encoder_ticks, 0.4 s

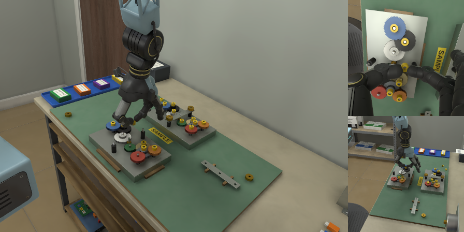R joints 6 37 10 125 3 16 5, 583 54 110, 2 12 -99, 99 -11 1, 7, tips 0 -18 158, 30 95 177, 0 12 161, -30 96 176. Torso joints 555. Camera 47 -420 596, 72 44 -54, 57 -82 10
2116,2469,2159,3474,2080,2235,2110,7,0,-18,158,30,95,177,0,12,161,-30,96,176,555

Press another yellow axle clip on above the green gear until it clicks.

2177,2490,2181,3531,2019,2181,2003,0,0,-12,155,30,95,177,0,3,156,-30,96,176,555
